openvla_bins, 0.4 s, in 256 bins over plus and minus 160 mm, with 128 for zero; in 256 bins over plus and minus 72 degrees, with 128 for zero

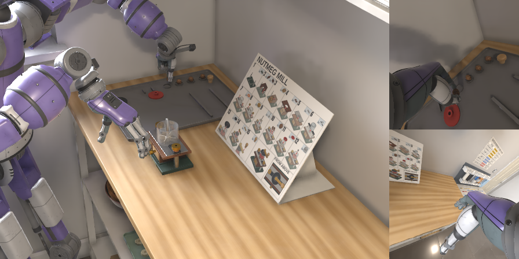R -167 32 1451, 0 85 53, 93 19 -30, 96, tips 15 -12 123, 21 106 124, 4 106 125, -13 107 122. L -94 -194 2275, 0 84 54, 22 52 -82, 8, tips 15 -30 125, 15 -63 126, 6 -44 67, -10 -41 59. Base. Camera 1120, 0 -84 -54

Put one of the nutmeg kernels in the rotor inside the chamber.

128 128 128 128 128 128 255 128 128 128 128 128 128 128 128 128 128 128 128 143 147 67 128 171 155 0 128 128 128 128 128 128 128 128 128 128 128 128 128 128 128
